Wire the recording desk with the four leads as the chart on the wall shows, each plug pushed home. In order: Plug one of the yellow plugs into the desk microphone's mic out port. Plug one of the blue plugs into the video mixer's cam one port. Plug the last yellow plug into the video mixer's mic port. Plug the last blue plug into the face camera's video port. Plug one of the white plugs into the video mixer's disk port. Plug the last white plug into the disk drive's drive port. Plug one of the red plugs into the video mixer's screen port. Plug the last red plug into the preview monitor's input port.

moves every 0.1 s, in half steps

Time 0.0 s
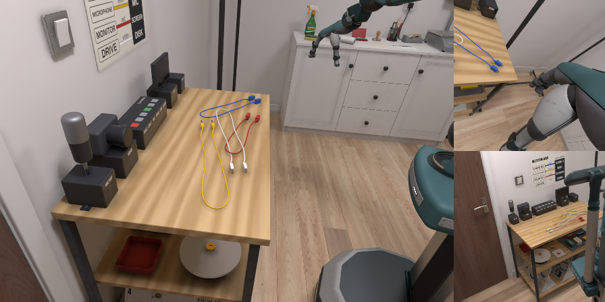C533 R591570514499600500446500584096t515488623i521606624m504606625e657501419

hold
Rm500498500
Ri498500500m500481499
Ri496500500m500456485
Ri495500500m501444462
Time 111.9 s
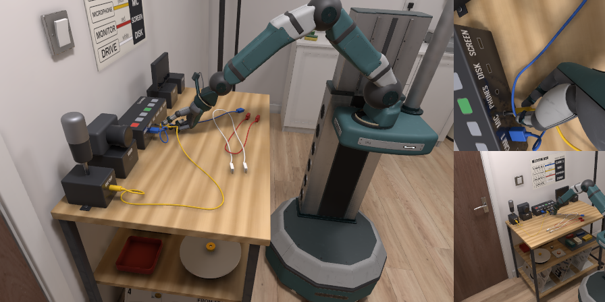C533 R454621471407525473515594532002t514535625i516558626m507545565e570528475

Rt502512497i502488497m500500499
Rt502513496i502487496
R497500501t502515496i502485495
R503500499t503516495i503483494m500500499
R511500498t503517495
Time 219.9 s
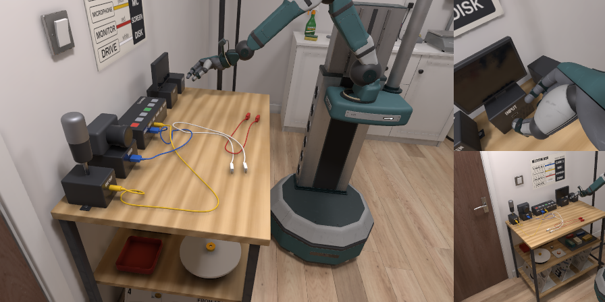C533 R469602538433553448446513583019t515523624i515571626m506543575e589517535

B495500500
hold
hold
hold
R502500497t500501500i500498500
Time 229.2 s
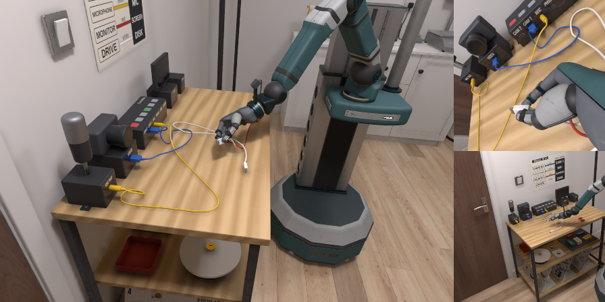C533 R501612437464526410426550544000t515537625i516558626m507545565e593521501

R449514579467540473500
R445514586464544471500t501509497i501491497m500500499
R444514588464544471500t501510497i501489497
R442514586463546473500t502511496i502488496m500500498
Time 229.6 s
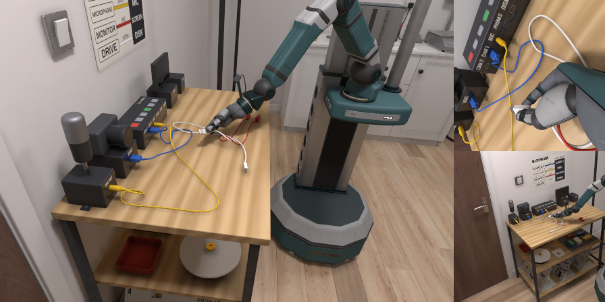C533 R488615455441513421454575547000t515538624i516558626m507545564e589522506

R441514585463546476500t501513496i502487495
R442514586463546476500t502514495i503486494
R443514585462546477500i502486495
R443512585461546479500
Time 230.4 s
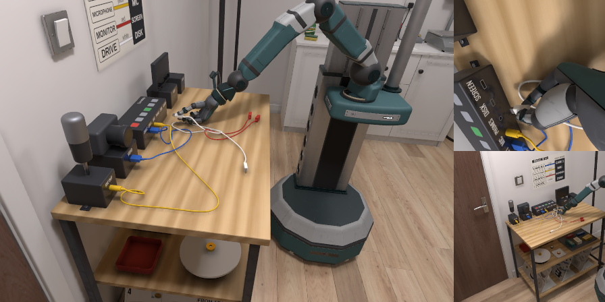C533 R463620488406506465501599514000t515538624i516557626m507545563e578529515

R455512520494510498500t501512496i502488496
R466508511498504499500t501508498i502492497
R481504507t501506498i501493498m500500501
R493502503
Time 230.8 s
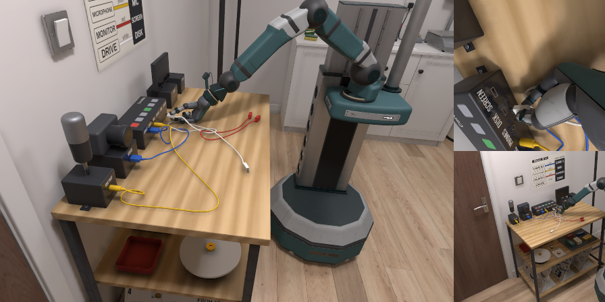C533 R457622490405506468502599513000t515537625i516558626m507545563e574534515

Rt501508498
Rm500500501
R497500501t500507498
R491500499t501509497i502491497
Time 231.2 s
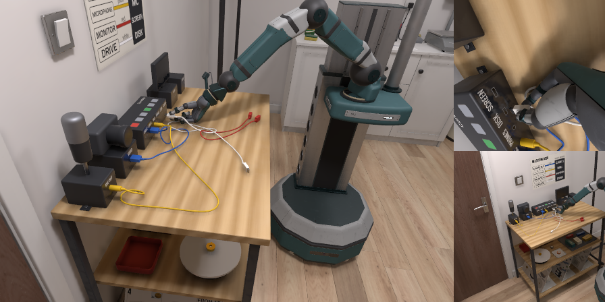C533 R457622490405506468502599513000t515537625i516558626m507545564e573534515

R486500500t500507498i501492498
R488500499t501507498
R494500498499500502500
R498500499
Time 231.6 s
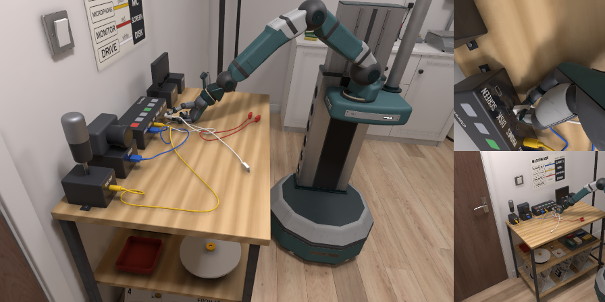C533 R455621490405506468502599513000t515537625i516558626m507545564e573536515

hold
R500500500500500500500
R499502502
R497504501
R497502501
R494502501t501509498i502490497
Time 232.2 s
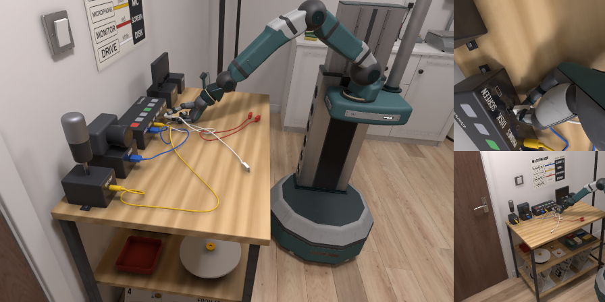C533 R455622490405506469502599513000t515537625i516558626m507545564e572536515

Rt501511497i502489496
R496502499t501512496i502488495m500500499
R496502499t502514495i502486495
R494502501t502515495i502485495
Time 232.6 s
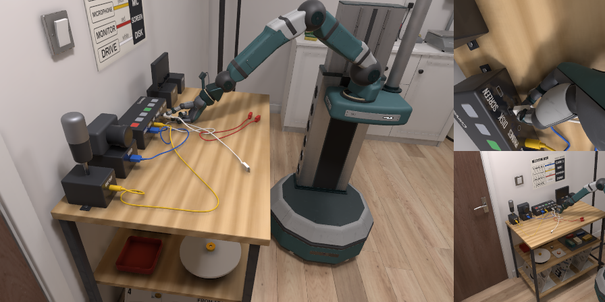C533 R454622490405506469502599513000t514538625i516557626m507545563e572536515

R493502500t503516495
R492500502
R493500500499500502500t503515495
Ri503484494
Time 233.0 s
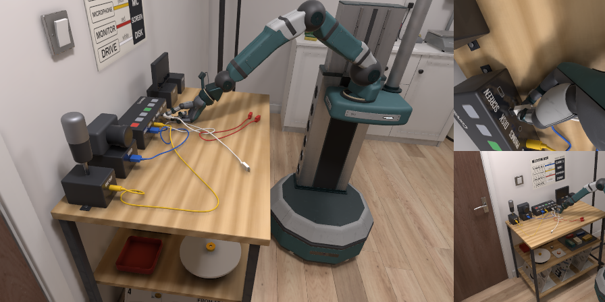C533 R453622490405506469502599513000t514539624i516558626m507545563e572537515

hold
hold
R493496500t503517494i503482493
R493492500i503481493
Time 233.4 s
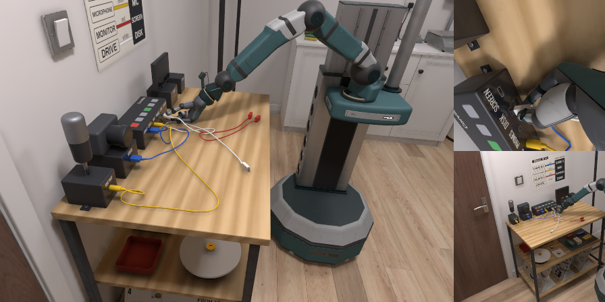C533 R453622490405506469502599513000t514539624i516558626m507545563e572537515

R491490499
R491488499
R489486498
R488486497
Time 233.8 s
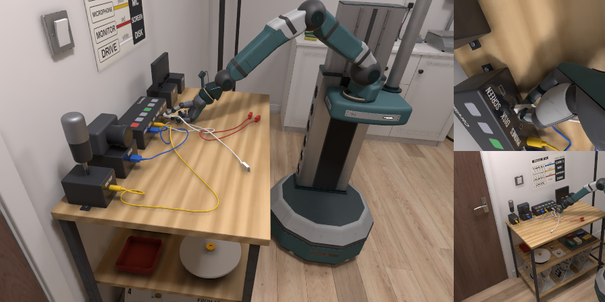C533 R453621490405506469503599513000t514539624i517558627m507545563e572536515

R488488497
hold
hold
R492496502
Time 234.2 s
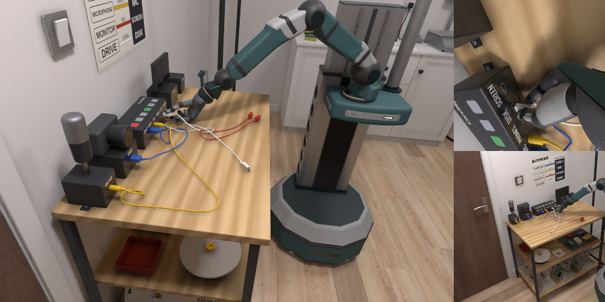C533 R453620490405506469503599513000t515539624i517559627m507545563e572536515

R491496506
R490496508
R488496507499502502500
R488496507
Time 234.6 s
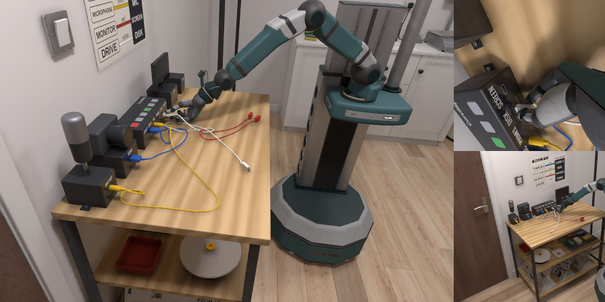C533 R453620490405506469502599512000t514539624i516559627m507545563e572536515

hold
hold
R485494504t503519493i504477491
R481494507t503523490i504474488
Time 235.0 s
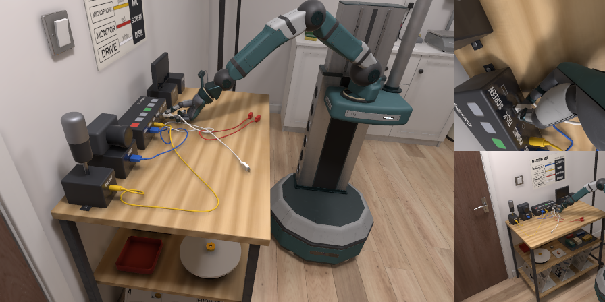C533 R452620491405506470503599512000t514540624i515559627m507545563e572536515

R478494507i506473488
R476494508t504523490i505473488
R478494504
hold
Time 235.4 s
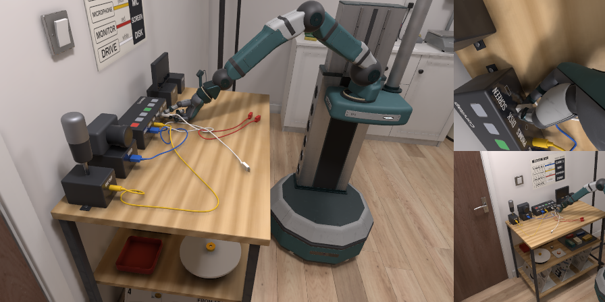C533 R451620491405506470503599512000t513541624i516559627m507545563e571537516

hold
hold
R492498504
R498500503
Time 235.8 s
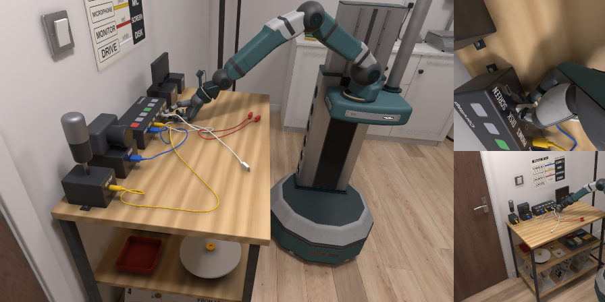C533 R451620491405506470503599512000t514541624i516559627m507545563e571537516

R492498504
R484494506
hold
hold
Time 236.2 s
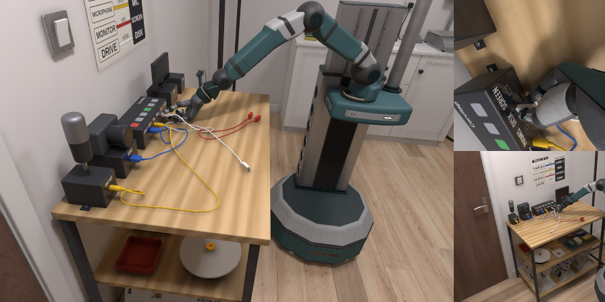C533 R451620491405506470503599512000t513541624i516559627m507545563e571537516

R489500505t504521491i504474489
R493504503t503515494i503481493
Rt501505498i501494498
Rt500499500i500501500
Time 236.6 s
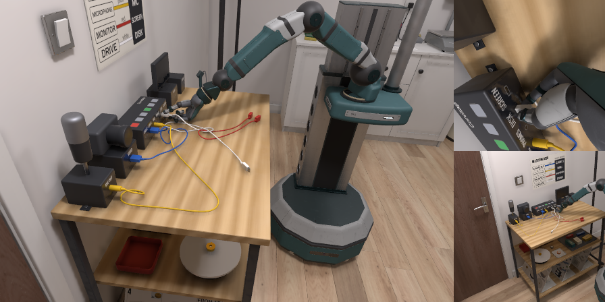C533 R451621491405506470502599512000t514539624i516559626m507545563e571538515

Rt499498500i499504500
Rt500496500i499506500
Rt501492500i499508499m500501503
Rt502491500i499507499m500499504
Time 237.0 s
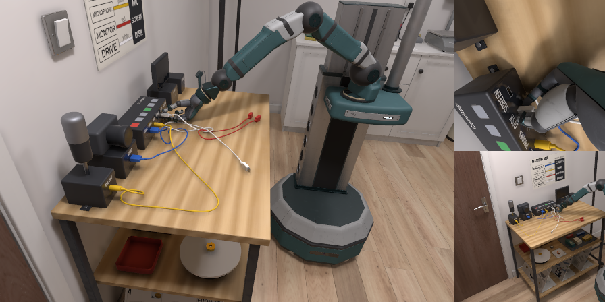C533 R450621492405505470502599512007t513533624i515565626m507545564e571538516

R500500500t502494500m499499508
Rt501498500i499500500m499500505
Ri500498500m499501504
R503500499i500497500m500500502
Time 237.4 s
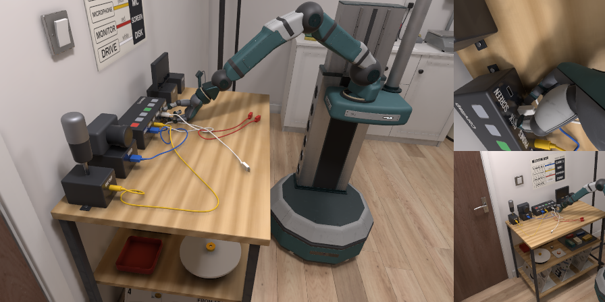C533 R450621492405505470502599512012t515529624i515567626m506544570e571538516

R511500509502500497500m500500503
R521498519503500495500m500500504
R532490521507498493500m500500504
R539480517513492494500m500500504
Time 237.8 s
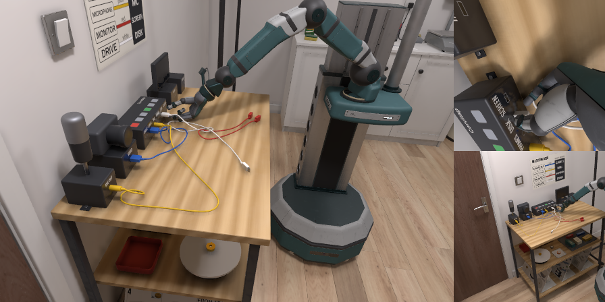C533 R455620495406510469506599516010t515529624i515565625m506543574e573534517

R549468509522482496500m500500502
R558458500528474494500t500494500i500505500m500500499
R560452492529470496500m500500499
R558454488528470497500i500505500m500500499
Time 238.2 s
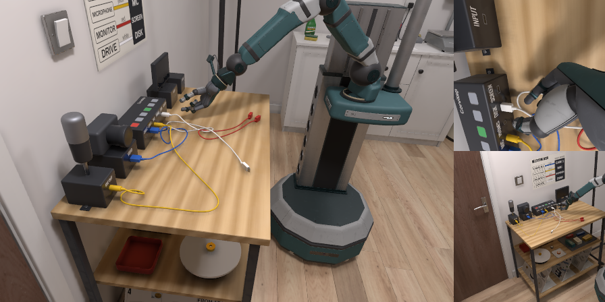C533 R468611494413520455503593536017t515524624i515569625m506544575e582524519

R545466490523476498500
R529476493514482500500
R515488496507490500500
hold
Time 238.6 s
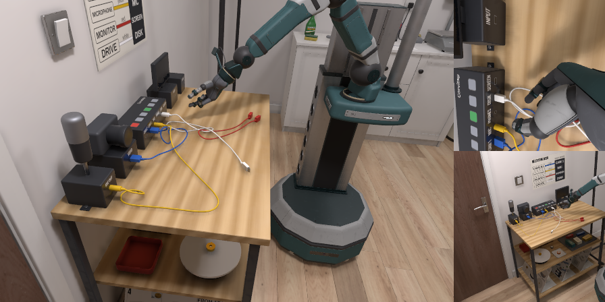C533 R474607493418525448499589545019t515523624i515570625m506544575e589518520

hold
R498500499500500500500
R501500498500498500500
R509500489506490502500
R520502477514480504500
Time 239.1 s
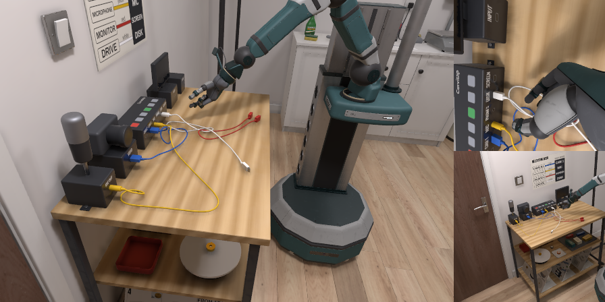C533 R475607491421526445496588548019t515523624i515570625m506544575e589518519

R534506463523468506500
R544508452529458507500
R552506441534450511500
R556508434537446513500
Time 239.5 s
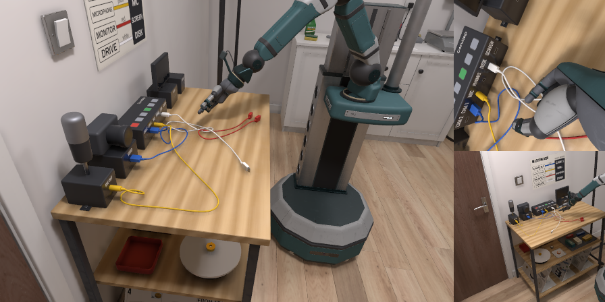C533 R485609480439536429473574562019t515523624i515570625m506544575e593515517

R558508431539444514500
R558508431538442516500
R559508429539442517500
R561508427539442517500
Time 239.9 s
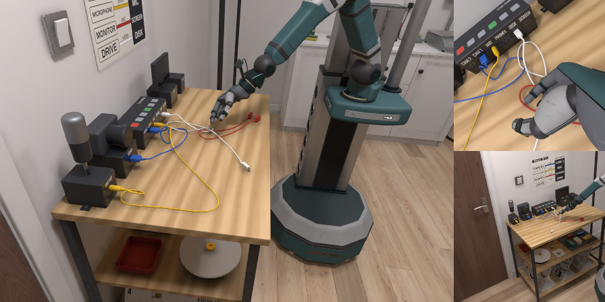C533 R499612466466553422439551561019t515523624i515570625m506544575e597513514

R559508426537442517500
R559508426535442519500
R559506426537440520500
R559506426536440522500
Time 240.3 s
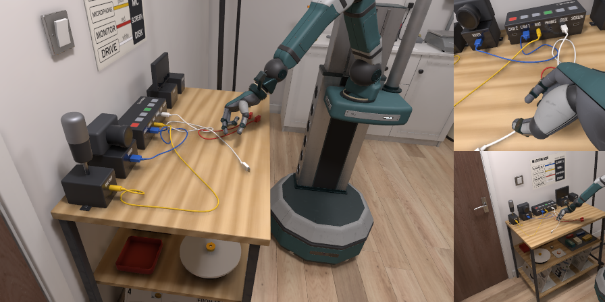C533 R512614451490570430411526538019t515523624i515570625m506544575e601512511

R559508426534442521500
R559508426532444521500
R553506435527448521500
R545506443524456518500
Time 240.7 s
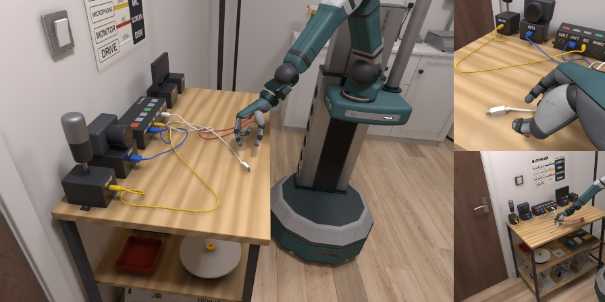C533 R523616438503584446400506504019t515523624i515570625m506544575e604512506

R533504457518468512500
R524502471512478508500
R516500484
R507500493501496503500
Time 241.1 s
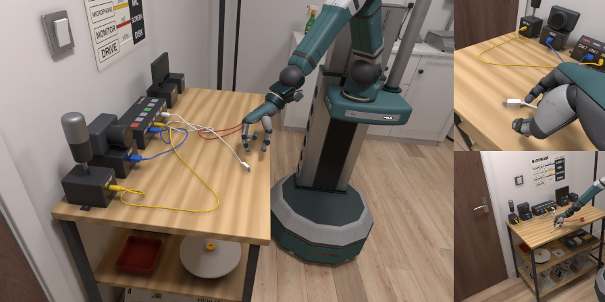C533 R527617433505588453400501491019t515523624i515570625m506544575e605513504

hold
hold
hold
hold
R493504493509492501500
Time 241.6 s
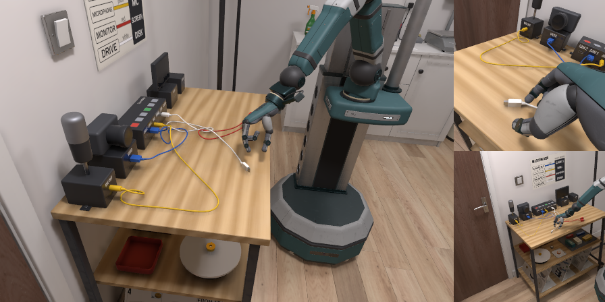C533 R527617433505588454401500489019t515523624i515570625m506544575e605513504

R488508485517484504500
R484512477522476507500
R482514473526470508500
R480514472526468508500
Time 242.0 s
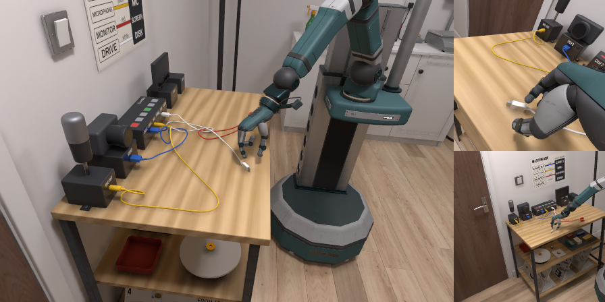C533 R524620429508595471404499471019t515523624i515570625m506544575e601516500

R482514473524470507500
R487518479520474506500
R494524487517478504500
R502520497
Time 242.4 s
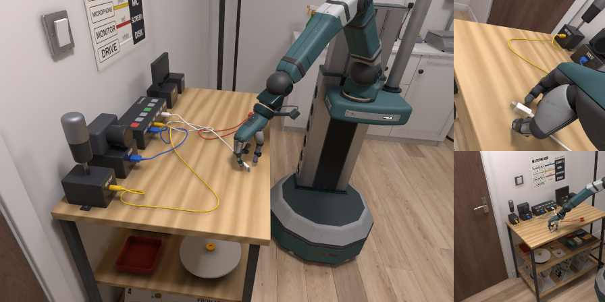C533 R522624426508599486411501454019t515523624i515570625m506544575e597521495

R511510505502496501500
R516502508
R516498508
R515498510
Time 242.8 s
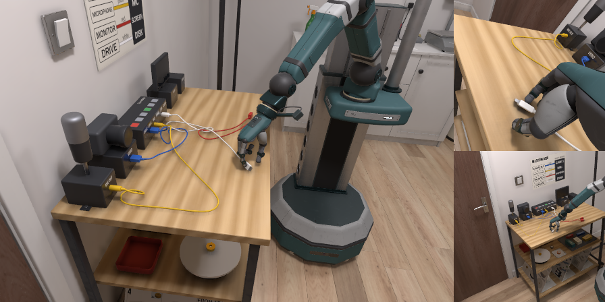C533 R525625427508599486411501454019t515523624i515570625m506544575e598520496

R515500510
R515502510500498500500
R514500507
R513494506
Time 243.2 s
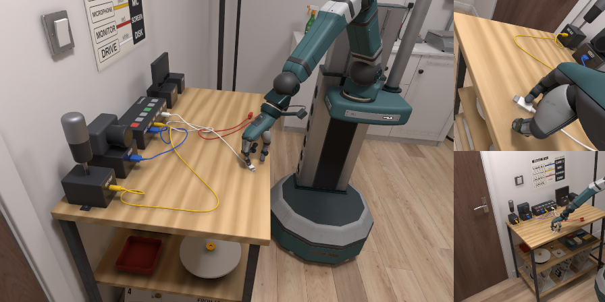C533 R528625429508599486412500453019t515523624i515571625m506544575e600518497

R509484508
R506470516494510498500
R504458522488518497500
R503462524486520496500
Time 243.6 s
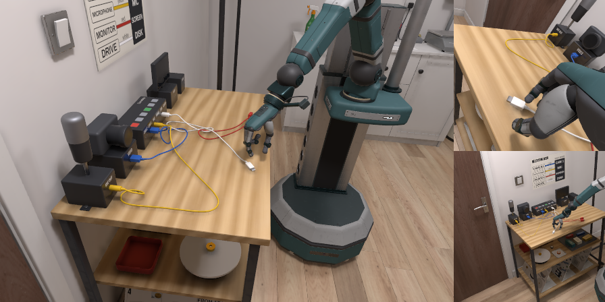C533 R529618433508598480408499460019t515523624i515571625m506544575e604514501

R503474521489518495500
R501488513492512497500
R499494504
hold
hold
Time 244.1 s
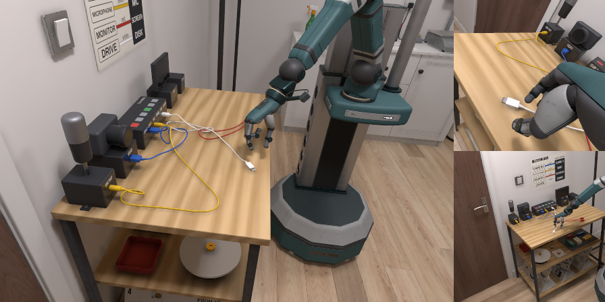C533 R529615435508596475406499467019t515523624i515571625m506544575e606512504

R491510492504494501500t501503500i500497500m500500499
R480520479511488502500t501508499i501493499m500500498
R471528471512484503500t500503500i500498500m500500499
R471532468512484503500t500499500i500501500m500500501
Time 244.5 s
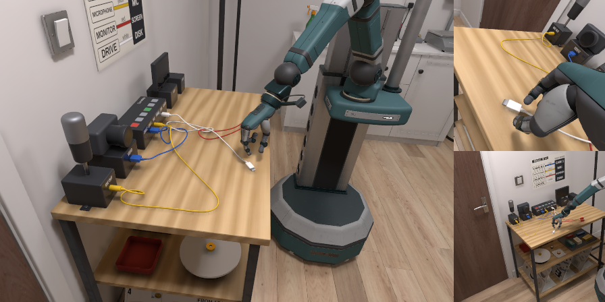C533 R526619431508598481408500460012t515528624i516566625m506544573e602515500

R478534476509488504500m500500501
R488534485506492502500
R497530493
R499526497
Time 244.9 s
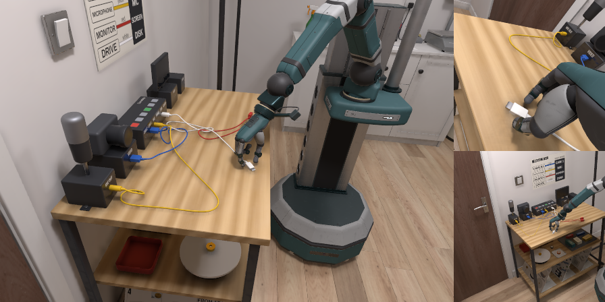C533 R523626428508599487411501454016t515525624i516569625m506543574e597521496

R501514498
hold
Rt500505500i499496500
hold
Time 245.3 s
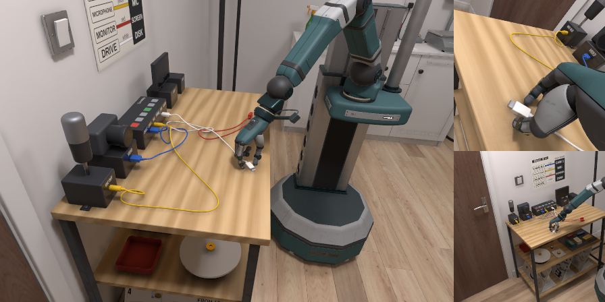C533 R523627428508599486411501454015t515526624i515568625m506543574e596521495

Rt500505500i500495500
Rt500504500i500494500
Rt500504500i501494500
Ri501494500
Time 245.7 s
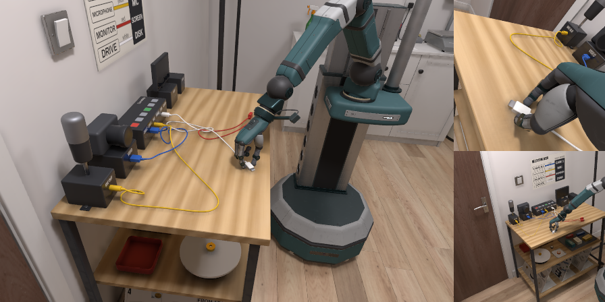C533 R522627428508599486411500454007t515531624i515564626m506543574e596521495

Rt500504500i501493499
Rt500504500i501493499
Rt500501500i500495499
Rt500506498i501492498m500500498
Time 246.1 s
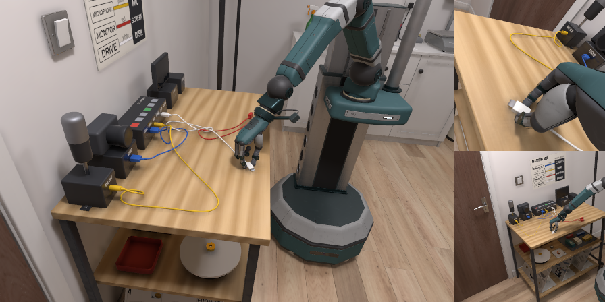C533 R523627428508599486411500454005t515532625i515561626m506543574e596521495

R502504501t501510496i502488496m500500497
Rt501512496i502487495m500500497
Rt501512496i502486495m500500497
Ri502487496m500500497
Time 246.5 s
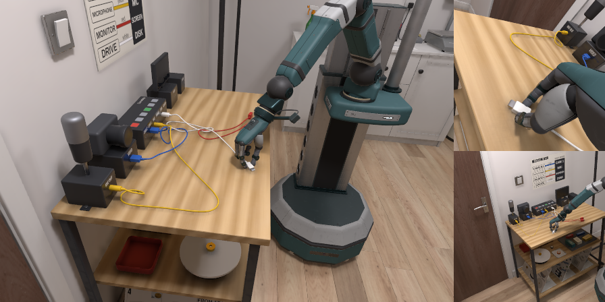C533 R523627428508599486411500454004t515533624i516560625m507544571e596521495

Rt501512497m500500497
Rm500500497
hold
Rt501511497i502489497m500500497
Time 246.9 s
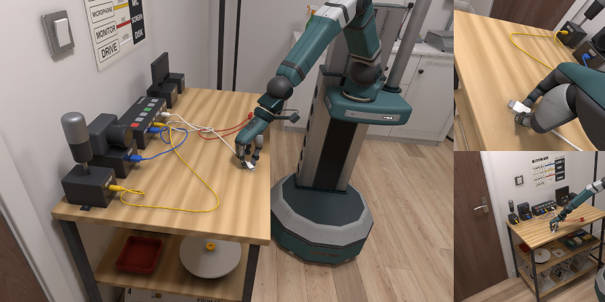C533 R523627428508599486411501454004t515533624i516560626m507544567e596521495

R502504501494508498500t501509497i501491497m500500497
R501504503486518496500t501508498i501492498m500500497
R501506506478528493500t501507498i501493498m500501498
R501506506472534491500t501506498i501494498
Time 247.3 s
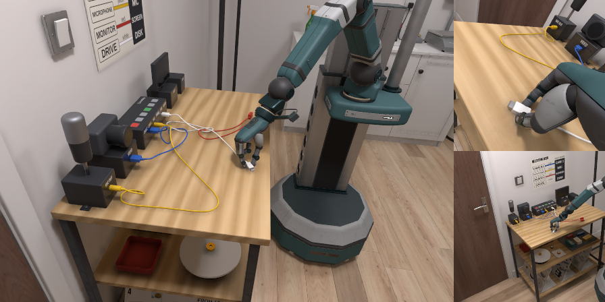C533 R523627428508596473405499468004t514533624i516560626m507544564e597521496

R503508507468536491500t502505499m500500501
R502508508465538491500
R502508508461536493500m500499502
R503510507459534497500t501504499i501494498
